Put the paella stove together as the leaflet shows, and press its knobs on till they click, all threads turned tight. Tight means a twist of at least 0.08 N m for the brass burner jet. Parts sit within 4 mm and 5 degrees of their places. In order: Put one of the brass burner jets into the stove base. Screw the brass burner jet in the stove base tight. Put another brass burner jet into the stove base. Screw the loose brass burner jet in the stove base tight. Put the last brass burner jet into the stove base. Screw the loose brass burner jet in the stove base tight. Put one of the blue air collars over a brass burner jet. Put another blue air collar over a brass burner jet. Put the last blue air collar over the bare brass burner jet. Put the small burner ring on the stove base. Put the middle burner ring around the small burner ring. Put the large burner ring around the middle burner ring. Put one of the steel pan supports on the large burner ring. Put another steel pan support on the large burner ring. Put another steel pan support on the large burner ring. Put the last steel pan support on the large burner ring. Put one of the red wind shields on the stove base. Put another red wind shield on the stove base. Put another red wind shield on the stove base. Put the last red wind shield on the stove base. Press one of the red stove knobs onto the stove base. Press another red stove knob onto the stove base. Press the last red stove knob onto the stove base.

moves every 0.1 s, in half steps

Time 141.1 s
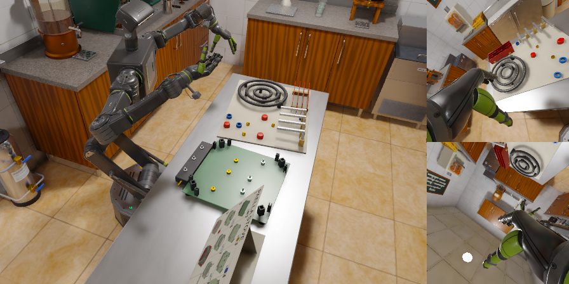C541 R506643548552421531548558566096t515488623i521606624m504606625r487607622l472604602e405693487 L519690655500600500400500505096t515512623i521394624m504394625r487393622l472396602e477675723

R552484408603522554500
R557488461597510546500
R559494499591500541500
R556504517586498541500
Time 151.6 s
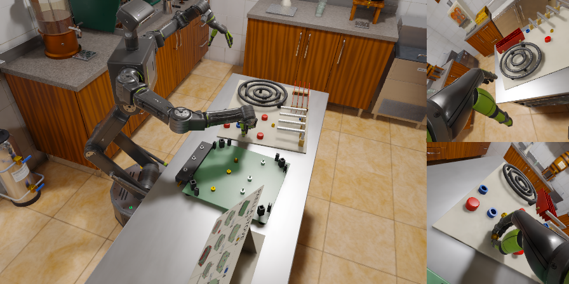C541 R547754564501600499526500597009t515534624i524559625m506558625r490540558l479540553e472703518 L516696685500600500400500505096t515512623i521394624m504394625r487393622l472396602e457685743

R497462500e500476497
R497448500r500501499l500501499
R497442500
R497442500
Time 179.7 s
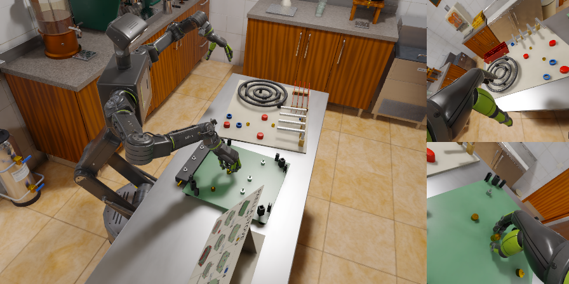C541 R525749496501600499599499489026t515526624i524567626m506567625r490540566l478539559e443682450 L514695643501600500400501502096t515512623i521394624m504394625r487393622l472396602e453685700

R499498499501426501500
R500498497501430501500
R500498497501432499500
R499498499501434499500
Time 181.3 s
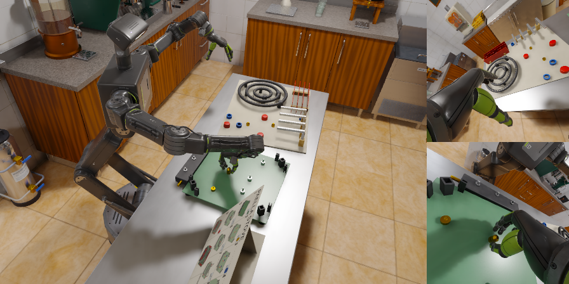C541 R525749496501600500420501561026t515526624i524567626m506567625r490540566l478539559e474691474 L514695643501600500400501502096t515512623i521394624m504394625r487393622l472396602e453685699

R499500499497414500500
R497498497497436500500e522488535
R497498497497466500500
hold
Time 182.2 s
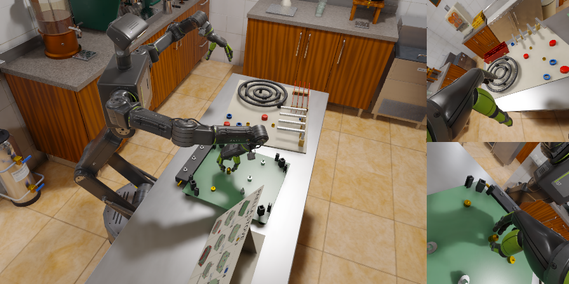C541 R525749496501600499402501517021t515528624i524564626m506564625r490540566l478539559e479689481 L514695643501600500400501502096t515512623i521394624m504394625r487393622l472396602e453685700

Rt500504500i500494500m500495500
Rt500499500i500494500m500495500
Ri500494500m500495500
Ri500494500m500495500
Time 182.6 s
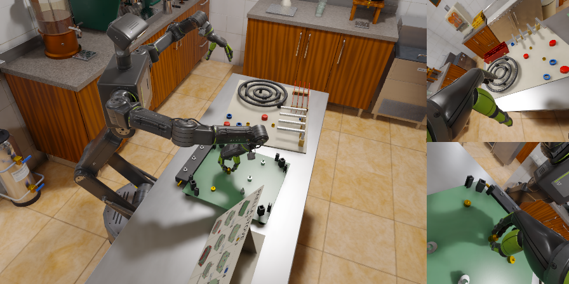C541 R525749496501600499402501517015t515528624i524557626m506558625r490540566l478539559e479689481 L514695643501600500400501502096t515512623i521394624m504394625r487393622l472396602e453685700

Ri500493499m500495500
Ri500499499m500495500
Ri499500499m500495500
Rt500504499i499496499m500499499
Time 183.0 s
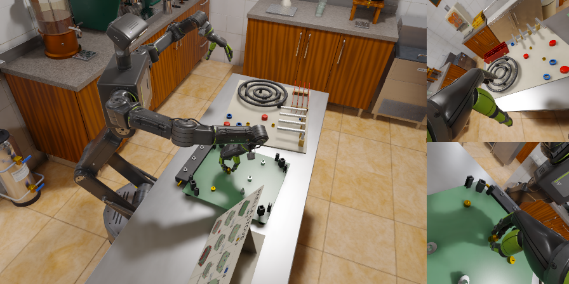C541 R525749495501600499402501517012t515527624i524556626m506553626r490540566l478539559e479689481 L514695643501600500400501502096t515512623i521394624m504394625r487393622l472396602e453685699

Rt500510498i498492498m500498498r500500498l501500499
Rt500511498m500497498r500500497l501501497
R499498499500510500500t501511498i498492498m500496498
R497498500500536500500t501512497i498491497m500495498r500500497l501501497
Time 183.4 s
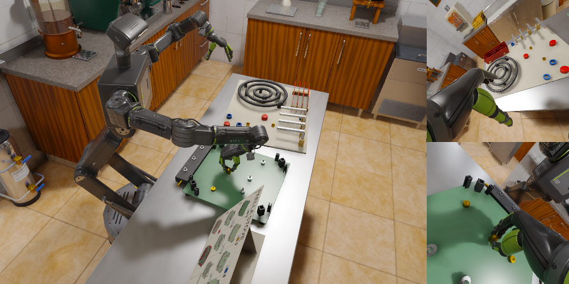C541 R525749495501600499403501524009t515530624i524555626m506554625r490540563l479540556e479689481 L514695643501600500400501502096t515512623i521394624m504394625r487393622l472396602e453685699

R497498500499566499500t501513496i498490496m499494497r500500497
R497498500499588499500t502513496l500500498
R499498499501600499500r500500497l500500498e453504439
R497496497501606499500t504514496l500500498
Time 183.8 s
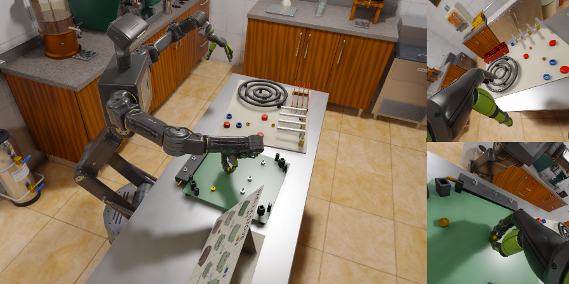C541 R525749496501600499438502578008t513530624i525553626m506553625r490540560l479540554e472691471 L514695643501600500400501502096t515512623i521394624m504394625r487393622l472396602e453685699

R496496499500608500500t505516495i497491496m500494496r500501497l500501498e429492427
R496496499500608500500t505518495i497490496m500492496l500501498
R496494499501608499500t506519494r500501498
R494494497500608497500i497490496m500491495r500501498l500501499e412492441
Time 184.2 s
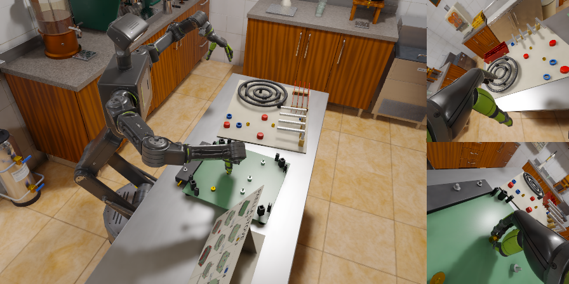C541 R525749495501600499514501599008t512531624i525553626m506555625r490541557l478541552e455690456 L514696643501600500400501502096t515512623i521394624m504394625r487393622l472396602e453685700

R493494499501602499500t507518494
R493494502501590499500e436482469
R493496502500580500500t508517494i497489495m498488493r500502499
R492496503499574501500e469476489
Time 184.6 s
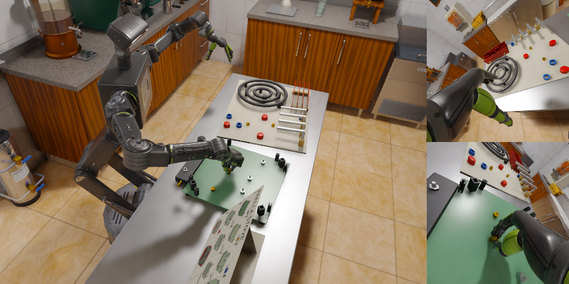C541 R526749495501600499571500570008t513532623i525553625m506556625r490543556l478542551e442687449 L514695643501600500400501502096t515512623i521394624m504394625r487393622l472396602e453685700

R492496503500568500500e482474496
R490496504500566500500e489490497
R490496504499566501500e493508496
R492496503499570501500t508516495i496489496m500487494e506522500
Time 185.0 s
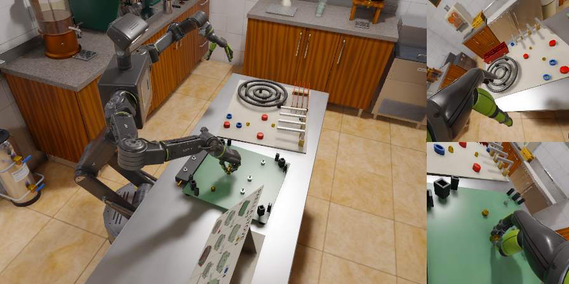C541 R525749495501600500596499528007t514533623i525553625m505557626r490543556l478542551e438685448 L514695643501600500400501502096t515512623i521394624m504394625r487393622l472396602e453685699

R493496504497574500500e518526504
R493496504497582500500e531518511
R493496504499592501500t507514495i496486494m500485492e551502522
R494496506499600501500
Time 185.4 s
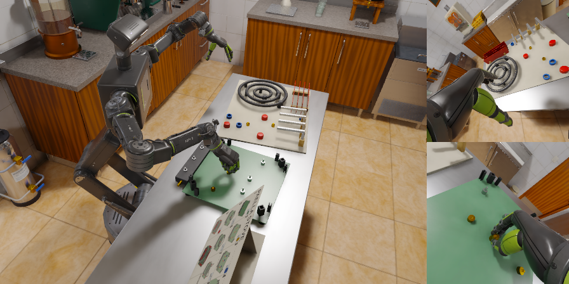C541 R525749495501600500593499465008t516534623i525555626m507558626r490543556l478542551e444689450 L514695643501600500400501502096t515512623i521394624m504394625r487393622l472396602e453686699

R494498506499604501500t505513496m499486493
R493498507499606501500m498488494e589490558
R493498507497606503500m498485492e589482569
R494498506499606504500
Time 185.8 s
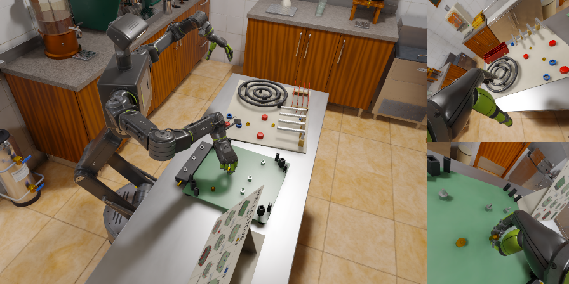C541 R525749495502600500541499409008t517533624i525555626m506557626r490543556l478542551e461686460 L514695643501600500400501502096t515512623i521394624m504394625r487393622l472396602e453685700

R494498506500608503500e569498566
R495500509500606503500e562472574
R495500509499606504500e554464574
R496500507499602504500e544476567
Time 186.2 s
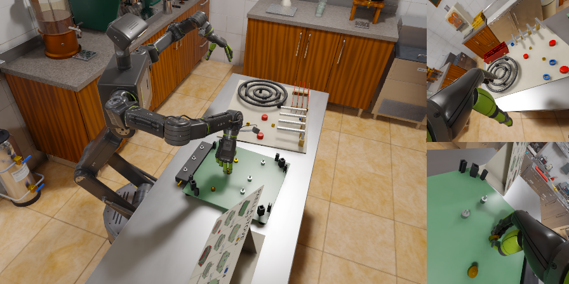C541 R525749495502600499463500407008t519532624i525555626m506555625r490543556l478542551e473682474 L514695643501600500400501502096t515512623i521394624m504394625r487393622l472396602e453685699

R496500507500588503500t501515495m499488494e532484553
R497498506500562500500
R497498506501532501500
hold
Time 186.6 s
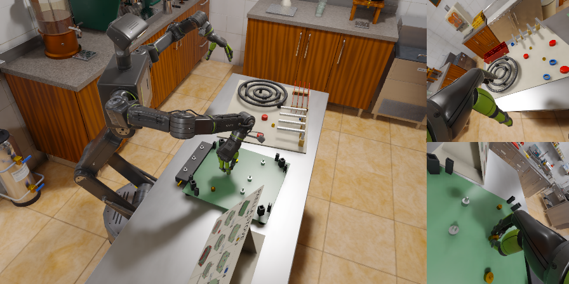C541 R525749495502600499431500428008t518532624i525555626m506555625r490543556l478542551e478681481 L514695643501600500400501502096t515512623i521394624m504394625r487393622l472396602e453685699

hold
hold
R497498503500498500500t500509497i497491497m499494497
R497496500500494500500t500502500i499498500m500499500
R497496500500470500500t500498500i500502500m500502500
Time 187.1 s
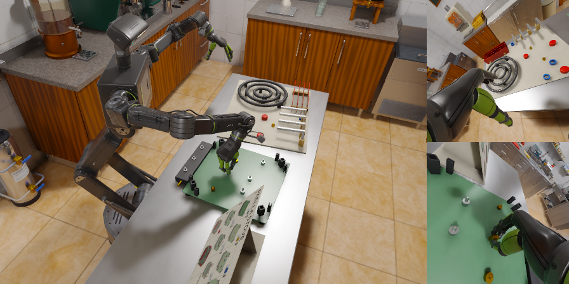C541 R525748495502600499433501425009t518531624i525556627m506555626r490543556l478542551e478681481 L514695643501600500400501502096t515512623i521394624m504394625r487393622l472396602e453685700

R496498502500442500500t500496500i500504500m501504500
R497498503500418500500t499492500i500510499m500511500r500499501l500499501e480478478
R499498501500402500500t498492500i500513499m500513500r500499502l500500503
R499498501500392500500t498498500i499511498m500508500r500498506l500499504
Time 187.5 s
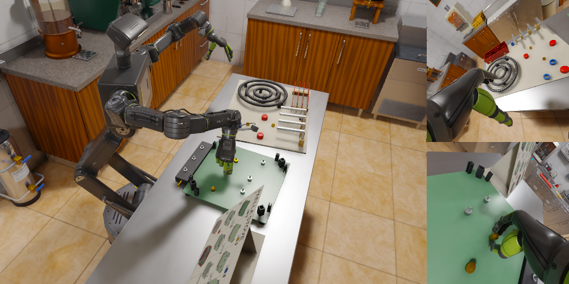C541 R525749495501600499491500400029t517524624i525568626m506567625r490542557l478542553e473677476 L514695643501600500400501502096t515512623i521394624m504394625r487393622l472396602e453685700

R499498501500392500500t498502500i498504499r500499504l501498506e451484447
R499498501500392500500i499498500m500499500r500497504e441504435
R499498501501394499500r500499505l500500502
R497498500501396499500l500500502
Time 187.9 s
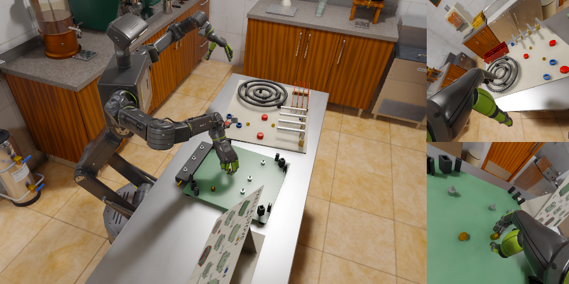C541 R525749496501600500566499425026t516526624i524568625m506567625r490540564l478540558e461677462 L514695643501600500400501502096t515512623i521394624m504394625r487393622l472396602e453685699

R496496499500396497500i500499500
R497496497500396497500
R499498499500398500500r500500501l501499501
R499498499500410500500
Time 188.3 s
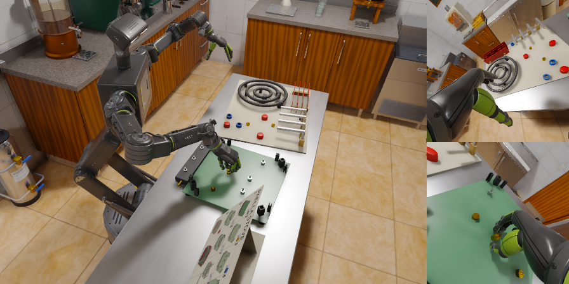C541 R525749496501600499600499491026t516526624i524567625m506567625r490540566l479539560e444682450 L513695643501600500400501502096t515512623i521394624m504394625r487393622l472396602e453685699

R500498497501422499500
R500498497503428500500
R500498497501432501500
R500498497500434500500
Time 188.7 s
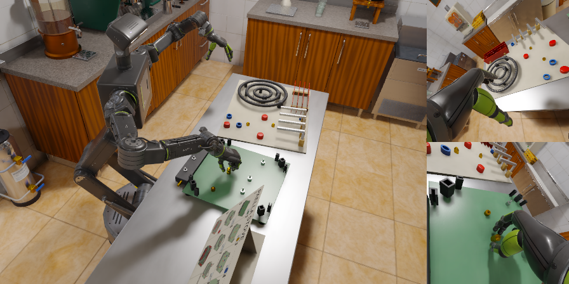C541 R525749496500600499590500543026t516526624i524567625m506567625r490540566l479539560e439685448 L514695643501600500400501502096t515512623i521394624m504394625r487393622l472396602e453685699

R499498499501434499500
R499498499500430500500
R497498500500424500500
R499498501501422499500
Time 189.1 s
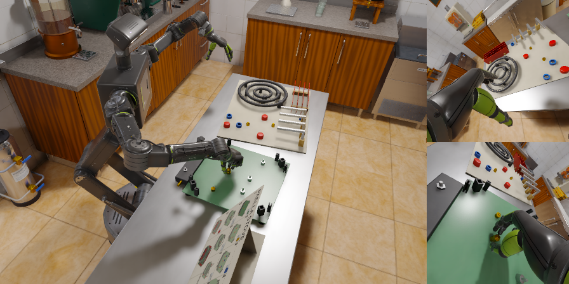C541 R525749495500600499556501583026t516526624i524567625m506567625r490540566l479539560e443688449 L514695643501600500400501502096t515512623i521394624m504394625r487393622l472396602e453685699

R499498501501412499500
R497498500500400500500e574510541
R497498500500394500500
R499498501500392500500
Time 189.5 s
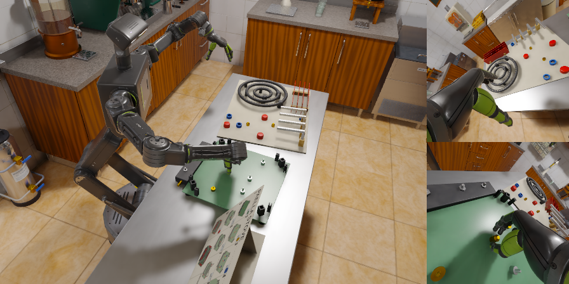C541 R525749495501600499486501599026t516526624i524567625m506567625r490540566l479539560e456690457 L514695643501600500400501502096t515512623i521394624m504394625r487393622l472396602e453685699

R499500501500392500500e586502575
R497500500497392500500
R497498500497392500500
R497500500497394500500e555498572
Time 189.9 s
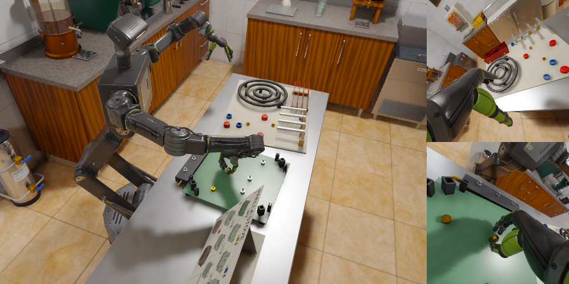C541 R525749496501600500420501559026t516526624i524567625m506567625r490540566l479539560e473692472 L514695643501600500400501502096t515512623i521394624m504394625r487393622l472396602e453685699

R499498499497408500500
R497496497497424500500
R497498497497454500500
hold
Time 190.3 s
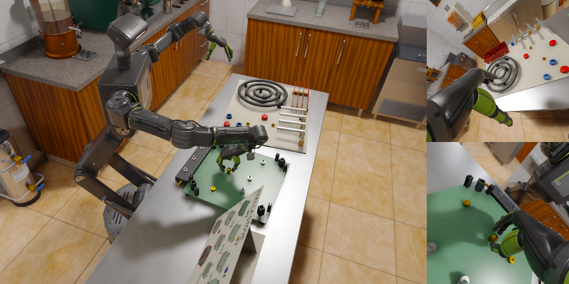C541 R525749496501600499402501517026t515526624i524567625m506567625r490540566l479539560e478691480 L514695643501600500400501502096t515512623i521394624m504394625r487393622l472396602e453685699

hold
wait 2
Rt499504500i500495500m500495500
hold
Rt500504500i500495500m500495500
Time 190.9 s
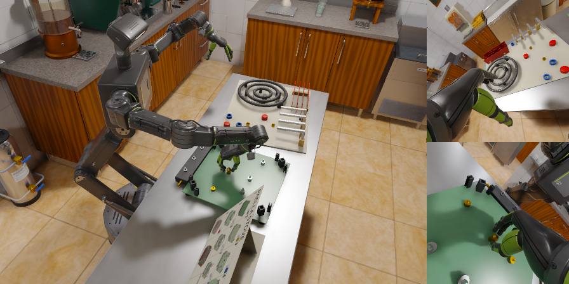C541 R525749496501600499402501517020t515529624i524564625m506563625r490540566l479539560e479691480 L514695643501600500400501502096t515512623i521394624m504394625r487393622l472396602e453685699

Rt500499500i500495500m500495500
Rt500499500i500495500m500495500
Ri500495500m500495500
Ri500494500m500495500
